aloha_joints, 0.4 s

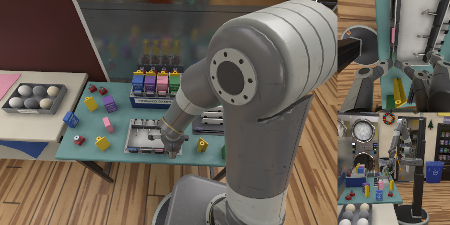R joints -43 19 4 143 -23 16 48, 308 239 949, 10 2 -100, 97 22 10, 0, tips 0 -14 175, 30 94 176, 0 10 177, -30 95 177. Torso joints 847. Base. Head 15 56. Camera 8 176 1704, 54 15 -83, 27 -96 0
[-0.752, 0.331, 0.066, 2.497, -0.403, 0.286, 0.838, 0.00, 0.000, -0.014, 0.175, 0.030, 0.094, 0.176, 0.000, 0.010, 0.177, -0.030, 0.095, 0.177, 0.847, 0.000, 0.000, 0.000, 0.270, 0.978]

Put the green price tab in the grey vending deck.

[-0.768, 0.360, 0.048, 2.498, -0.406, 0.245, 0.862, 0.00, 0.000, -0.004, 0.171, 0.030, 0.094, 0.176, 0.000, -0.004, 0.170, -0.030, 0.095, 0.177, 0.847, 0.000, 0.000, 0.000, 0.269, 0.977]
